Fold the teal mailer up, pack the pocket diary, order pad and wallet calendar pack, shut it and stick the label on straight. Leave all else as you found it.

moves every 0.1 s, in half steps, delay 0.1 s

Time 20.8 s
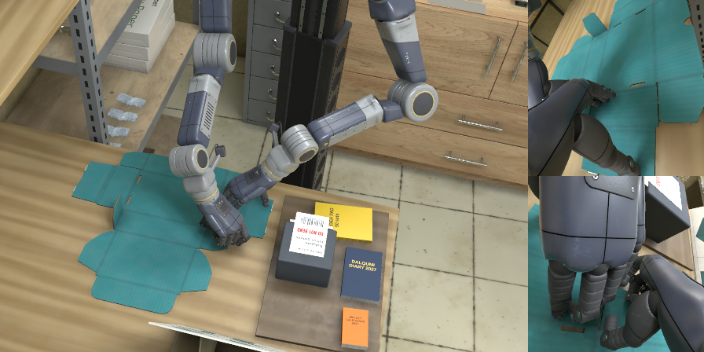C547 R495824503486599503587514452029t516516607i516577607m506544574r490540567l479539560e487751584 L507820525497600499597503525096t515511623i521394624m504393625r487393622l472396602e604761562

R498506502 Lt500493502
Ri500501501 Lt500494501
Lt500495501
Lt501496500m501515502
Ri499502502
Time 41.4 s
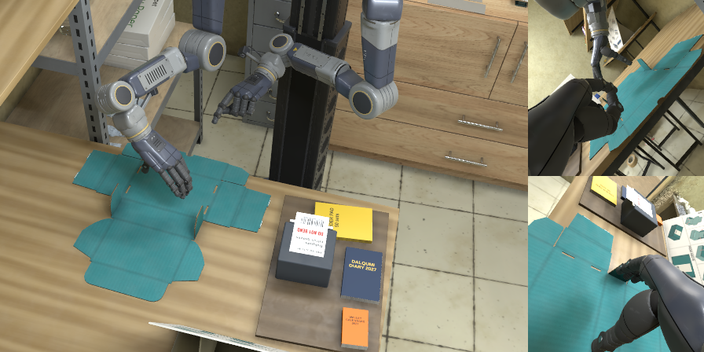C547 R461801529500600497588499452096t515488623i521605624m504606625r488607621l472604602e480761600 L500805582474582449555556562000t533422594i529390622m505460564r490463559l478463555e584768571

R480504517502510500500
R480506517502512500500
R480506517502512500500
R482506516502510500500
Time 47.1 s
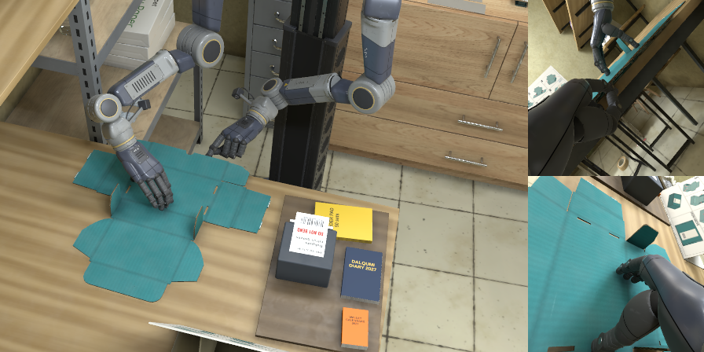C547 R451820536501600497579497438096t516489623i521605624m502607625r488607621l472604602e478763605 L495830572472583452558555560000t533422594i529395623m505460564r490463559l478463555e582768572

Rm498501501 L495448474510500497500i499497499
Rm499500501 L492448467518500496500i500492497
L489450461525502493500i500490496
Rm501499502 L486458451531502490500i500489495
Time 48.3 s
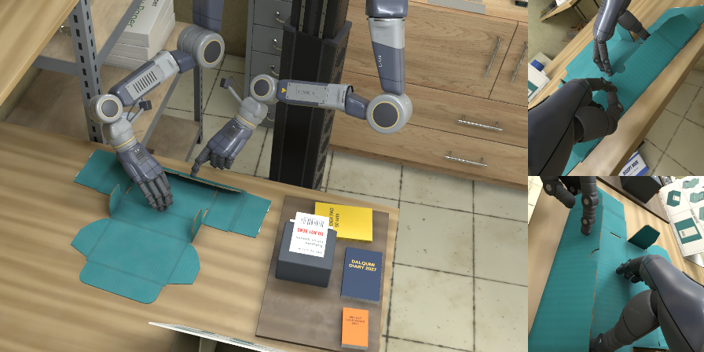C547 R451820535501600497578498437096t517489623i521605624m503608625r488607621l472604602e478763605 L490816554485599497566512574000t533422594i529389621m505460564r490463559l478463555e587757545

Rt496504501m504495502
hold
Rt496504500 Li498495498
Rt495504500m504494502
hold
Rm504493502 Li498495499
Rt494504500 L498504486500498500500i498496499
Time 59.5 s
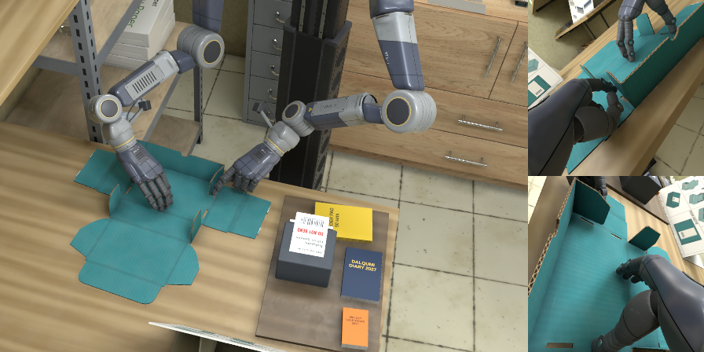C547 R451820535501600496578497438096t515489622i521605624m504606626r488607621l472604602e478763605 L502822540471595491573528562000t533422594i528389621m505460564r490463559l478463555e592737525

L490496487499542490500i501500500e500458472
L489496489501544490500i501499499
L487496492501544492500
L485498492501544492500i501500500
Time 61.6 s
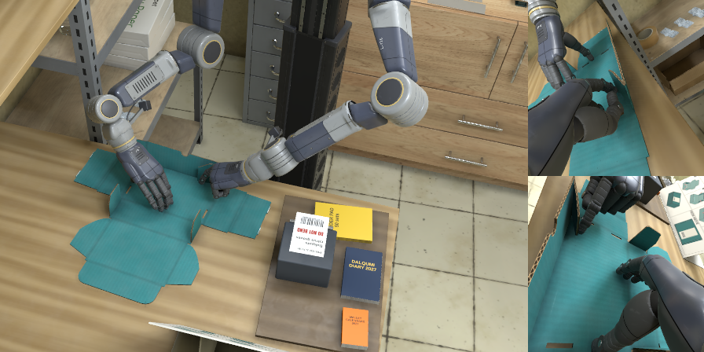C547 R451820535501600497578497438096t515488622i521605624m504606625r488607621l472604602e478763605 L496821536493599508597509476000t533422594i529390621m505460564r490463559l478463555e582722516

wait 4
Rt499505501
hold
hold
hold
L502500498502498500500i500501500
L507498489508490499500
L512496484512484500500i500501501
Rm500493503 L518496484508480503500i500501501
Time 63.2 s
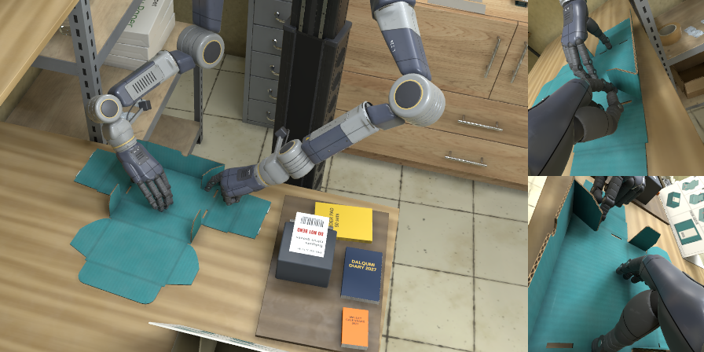C547 R451820535501600497578497438096t515489622i521605624m504606626r488607621l472604602e478763605 L503820531485599508599515501000t533422594i529390622m505460564r490463559l478463555e595723518

L549492488500482500500
L542484484
L534468481
Rm500493502 L520444485
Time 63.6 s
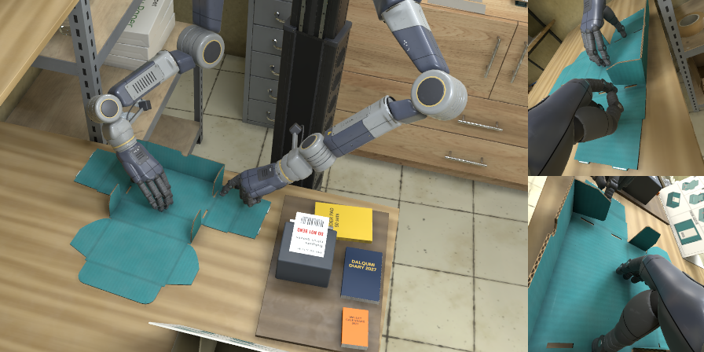C547 R451820535501600497578497438096t515489622i521605624m504606626r488607621l472604602e478763605 L513817528483598505598516511000t533422594i529390622m505460564r490463559l478463555e606719519

L511436493
L504450498
L502470498
hold
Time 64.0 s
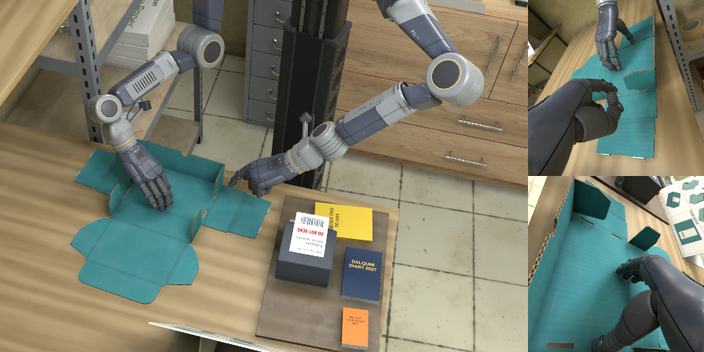C547 R451820535501600497578497438096t515489622i521605624m504606625r488607621l472604602e478763605 L516805526484599505598516511000t533422594i529390622m505460564r490463559l478463555e607707517

L498498500
hold
Rm500493501 L498500500
Rt500504501
hold
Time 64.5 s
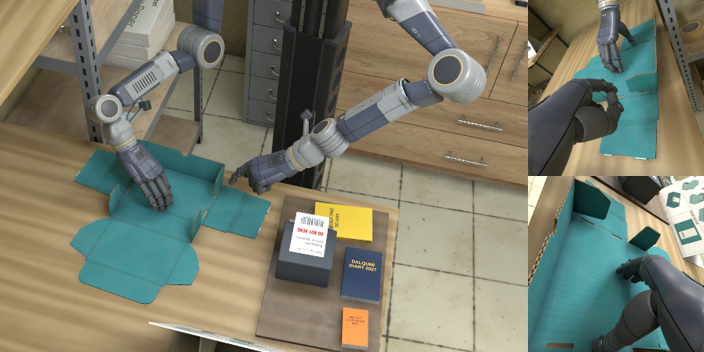C547 R451820535501600497578497438096t515489622i521605624m504606625r488607621l472604602e478763605 L516804526484599506598516511000t533422594i529390622m505460564r490463559l478463555e607707517

hold
hold
Rm501493503
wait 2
Lt499505507i498500500m500500501
Rm500493503 Lt497524521i494502501m500499503r500499501
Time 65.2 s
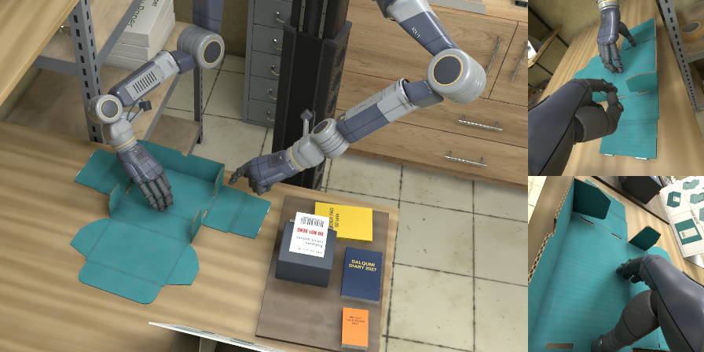C547 R451820535501600497578497438096t515488622i521605624m504606625r488607621l472604602e478763605 L516804526484599506598516511000t533423595i528390622m505460564r490463559l478463555e607707517

Lt491558532i491503502m501499505r500499503l501499501
Lt488572525i492504502m501498508l501499503
Lt487560510i493503501r500498505
Lt489541497i495502500m500498505
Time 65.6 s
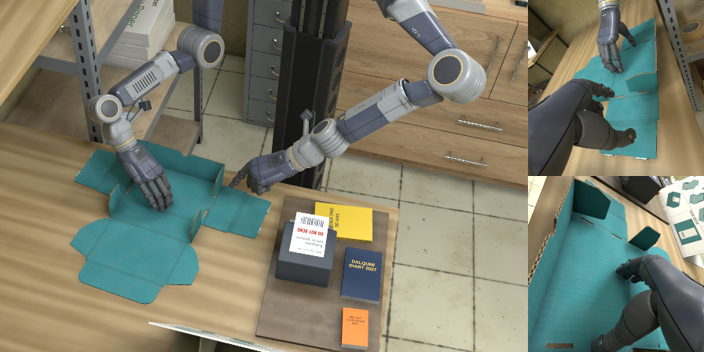C547 R451820535501600497578497438096t515489622i521605624m504606625r488607621l472604602e478763605 L516804526484599506598516511050t522491627i518394624m506458572r490461562l479462557e607707517

Rm500494502 Lm500498503r500499503l500500501
Lt497511497l500500501
Lr500500501
Ll501499501
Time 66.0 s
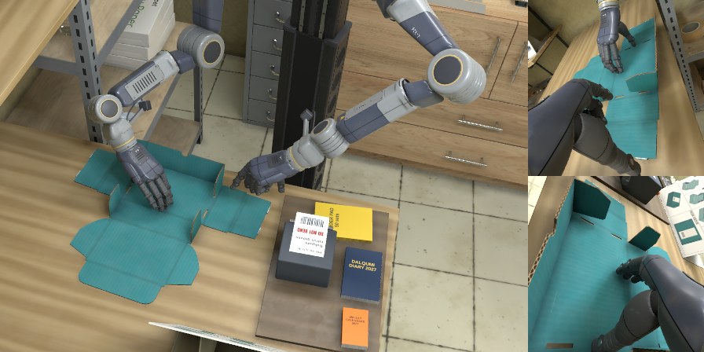C547 R451820535501600497578497438096t515489622i521605624m504606625r488607621l472604602e478763605 L516804526484599506598516511072t515512623i515394623m506456574r490460565l478462558e607707517

L498500500502492500500t500488501i500514502
L498502500504480498500t500484500i500519497
L498502500506464497500t500485497i500517495l500500501e455472482
L500502498509440495500t499489492i500514485e443472479
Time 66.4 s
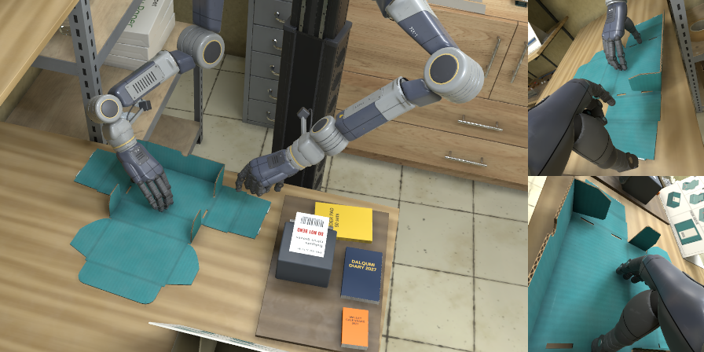C547 R451820535501600497578497438096t515488622i521605624m504606625r488607621l472604602e478763605 L516804526484599506595514527047t516497623i515413622m506456574r490460566l479461559e602703514

L502504498513424492500t500487484i500510486e458502489
L504506498513418490500t500491487i500503492e493546505
L504506499513414490500i500501496e517584520
L506508499513414490500t499499500i500501500
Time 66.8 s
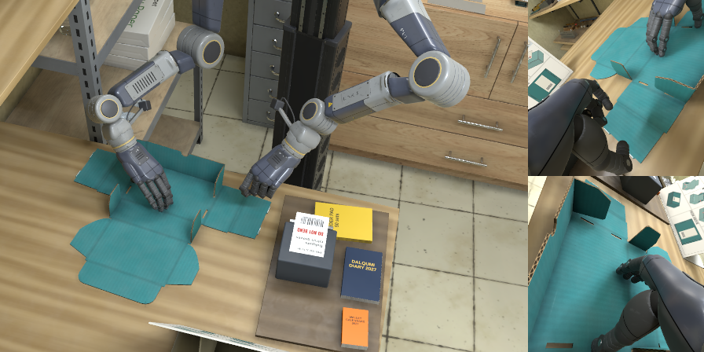C547 R451820535501600497578497438096t515489622i521605624m504606625r488607621l472604602e478763605 L516805525485599507562504578031t516485608i516421609m506456574r490460566l479461560e599712515

L506508499513414488500t500495500i501507497m500500498r500499498l500500498
L502506500513414488500t500498500i500501500m500500499r500499500l501500500e460574519
L500506498511414491500t501493497i501505498m500500498r500499499l500500498
L500506498511414491500t501501498i500497500m500500501r500500501l500500501e451570529
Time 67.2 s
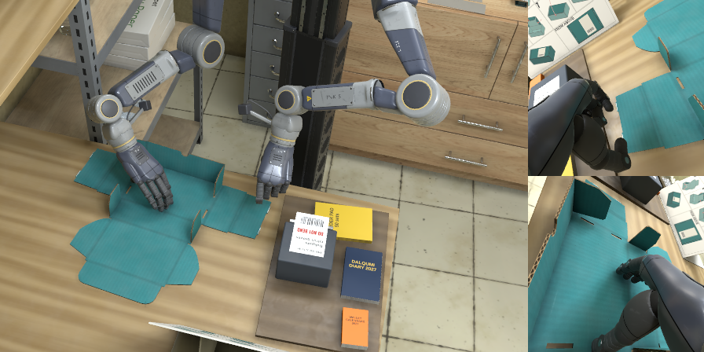C547 R451820535501600497578497438096t515489622i521605624m504606625r488607621l472604602e478763605 L518806525488599507502493600026t515482608i516425607m506456573r490459565l479461559e592729520

L502510500511420491500
L502520500507436491500
L502538500505456493500t500502500r500500501e467538522
L500556498503476496500e476526517
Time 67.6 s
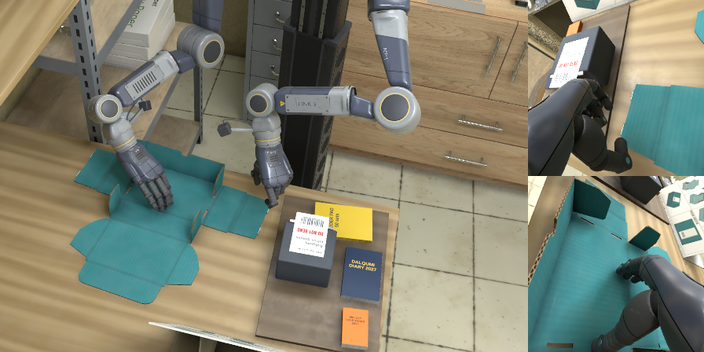C547 R451820535501600497578497438096t515489622i521605624m504606625r488607621l472604602e478763605 L518811525490599508454488588028t516483607i516423607m506456574r490460566l478461560e584740526

L500560498e486522516
L500548500500498500500e492516513
L500534500e495510509
L498526500
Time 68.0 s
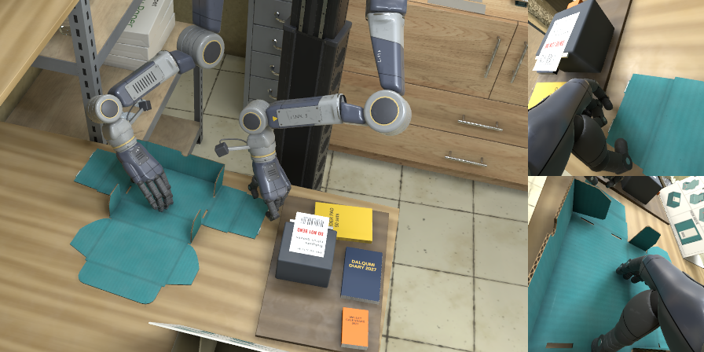C547 R451820535501600497578497438096t515489622i521605624m504606625r488607621l472604602e478763605 L519822525491599509450488586029t516483607i516423607m506456574r490460566l478461560e581744529

Rm500495502 L498518500
hold
hold
hold
Li500499502
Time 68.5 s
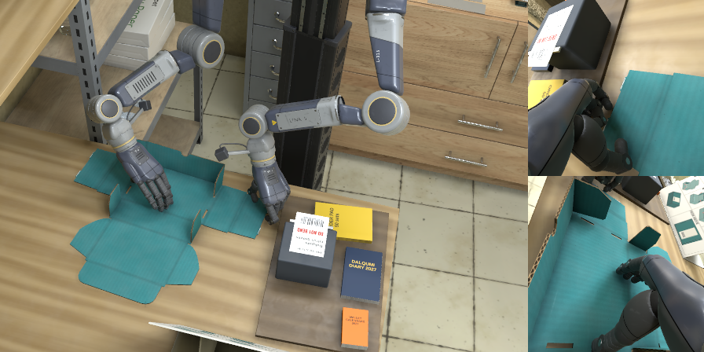C547 R451820535501600497578497438096t515489622i521605624m504606625r488607621l472604602e478763605 L519824524490599508450488586029t516483607i516423607m506456574r490460566l478461560e581744530

Li499499502
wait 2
L494504503
L490506503
L488506504
L488508504i500499502
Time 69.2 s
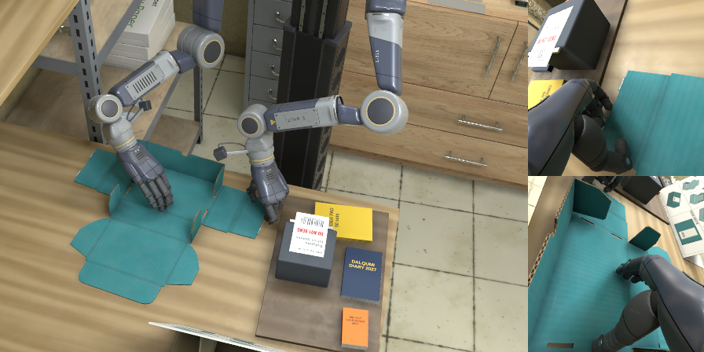C547 R451820535501600497578497438096t515489622i521605624m504606625r488607621l472604602e478763605 L518824525491599508450489586029t516483607i516422607m506456574r490460566l478461560e580745530

hold
hold
L492508503
L492506503502502502500
L492502503505502505500
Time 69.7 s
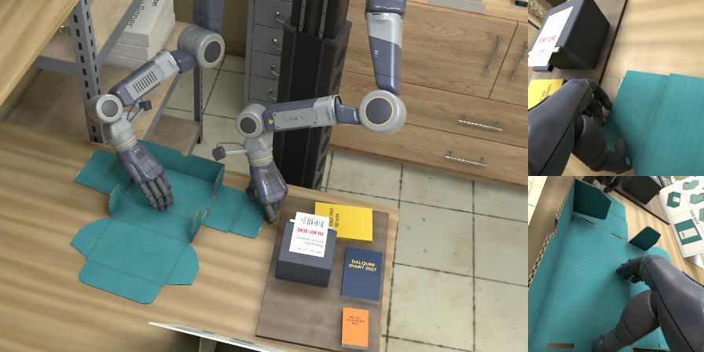C547 R451820535501600497578497438096t515489622i521605624m504606625r488607621l472604602e478763605 L517824525491599507449489585030t516483607i516421607m506456574r490460566l478461560e579745530

L492496503505502509500i500501502
L492492503506502511500
L494488501506502513500
L494484501506504515500i501504499
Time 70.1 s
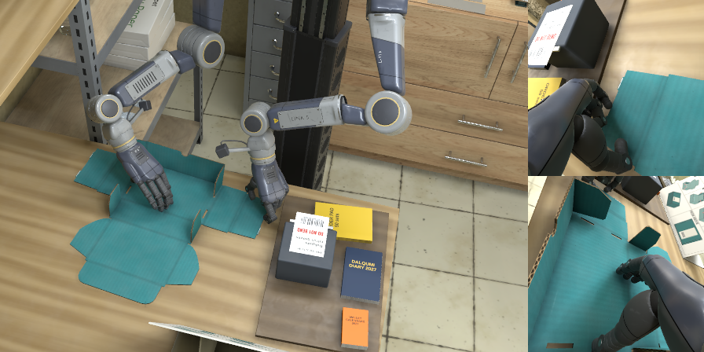C547 R451820535501600497578497438096t515489622i521605624m504606625r488607621l472604602e478763605 L517822525483598510450482585031t516483607i515419610m506456574r490460566l478461560e584745530

L492482501506504517500i501505499e534488496
L492480501506502517500i501506498e534488496
Rt501504501 L490480501504502518500i501507498
L488478504504504518500i501507498
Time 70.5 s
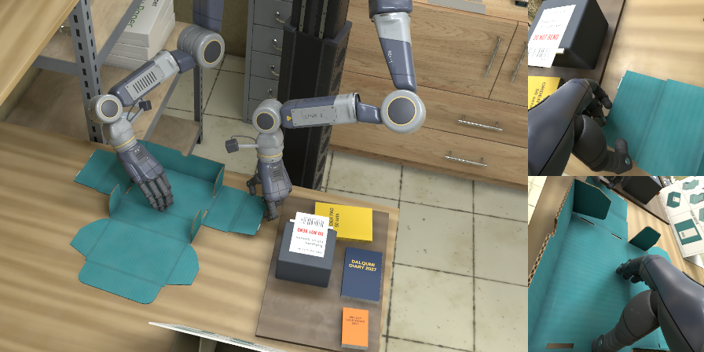C547 R451820535501600497578497438096t515489622i521605624m504606625r488607621l472604602e478763605 L516818525471595514454473585030t516483607i515420608m506456574r490460566l478461560e592743530

Rm501495502 L487474506504506518500i501507498
L483472508502506516500
L481470509500508512500i501506499
L479468511499508510500i501506499
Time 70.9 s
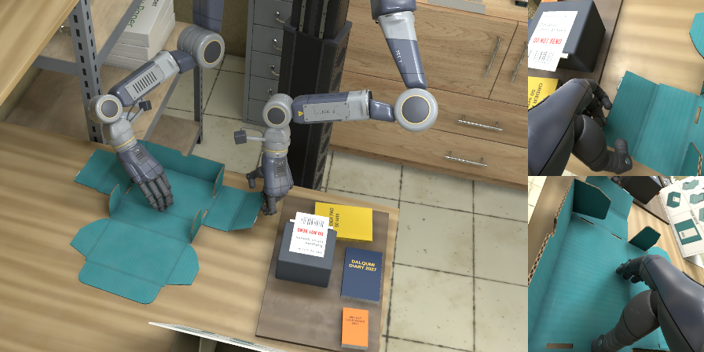C547 R451820535501600497578497438096t515488622i521605624m504606625r488607621l472604602e478763605 L514812526462591516460468586029t516483607i516422607m506456574r490460566l478461560e597741530

L477466511499508510500e503490492
L468462516497510506500e484488486
L460458521494512501500i500503500
Rm500495502 L458460522492512497500i500502501
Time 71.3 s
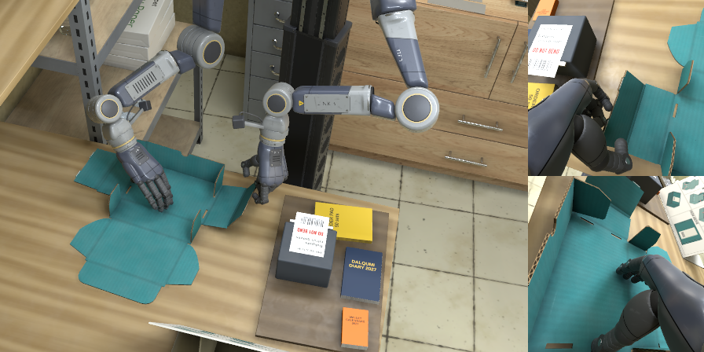C547 R451820535501600497578497438096t516488622i521605624m504606625r488607621l472604602e478763605 L508804529459590516467469589027t516483607i517426606m506456574r490460566l478461560e594739527

L458464518489510495500i500501501
L452472518485510492500i500500501
L444480521480512486500e408492490
L443486524480512484500i500499500e399490495
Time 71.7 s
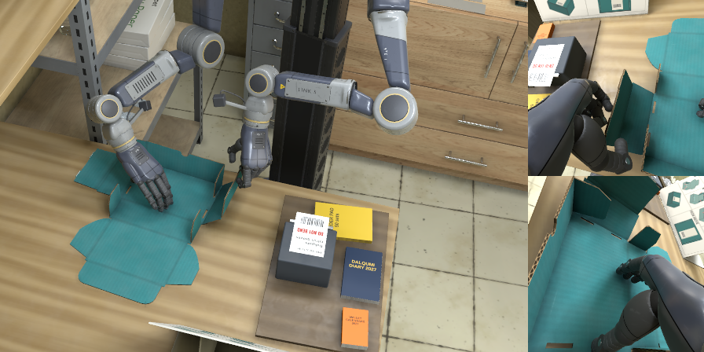C547 R451820535501600497578497438096t515489622i521605624m504606625r488607621l472604602e478763605 L498797533467594509473482594027t516483607i516426607m506456574r490460566l478461560e579738525

Rt500504501m500495502 L443490524480510484500i500498500e402492505
L443500524480510484500e405492514
L443508524482510486500i500498500e408492522
L452510518484508488500
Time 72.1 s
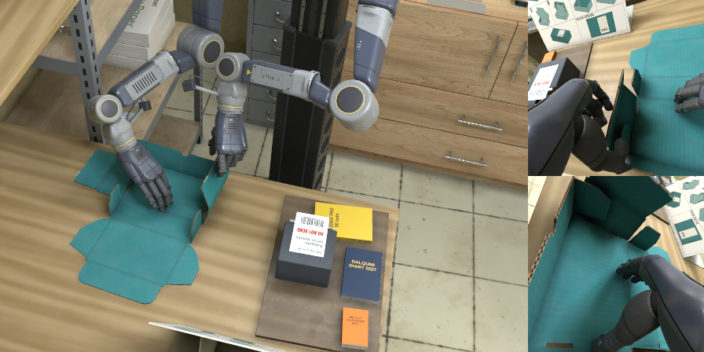C547 R451820535501600497578497438096t515489622i521605624m504606625r488607621l472604602e478763605 L486797537479598496479499598029t516483607i516423607m506456574r490460566l478461560e558737528

L465506513489506491500
L481502507496504497500
Rm499495502 Li500500501
hold
